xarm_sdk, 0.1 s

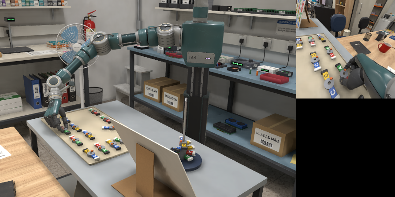R 470 -557 871, 2 42 -91, 100 -4 1, 13, tips 15 26 124, 16 65 125, 6 44 72, -10 40 64, -21 39 57. Base. Camera 1581 106 1457, -92 -22 -33, -24 97 2
arm.set_servo_cartesian([470.3, -557.1, 870.7, 179.5, -24.7, 88.2])
arm.set_gripper_position(116)
arm.move_thumb(15.2, 26.4, 124.3)
arm.move_index(16.0, 65.0, 125.1)
arm.move_middle(6.1, 44.0, 71.6)
arm.move_ring(-9.7, 40.4, 63.6)
arm.move_little(-21.0, 39.2, 57.4)
base.move(0.0, 0.0, 0.0)

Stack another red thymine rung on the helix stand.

arm.set_servo_cartesian([470.6, -556.1, 883.6, 179.5, -24.7, 88.2])
arm.set_gripper_position(0)
arm.move_thumb(16.2, 39.6, 121.3)
arm.move_index(17.4, 53.7, 122.1)
arm.move_middle(6.1, 44.0, 68.6)
arm.move_ring(-9.7, 40.4, 60.7)
arm.move_little(-20.1, 39.1, 55.1)
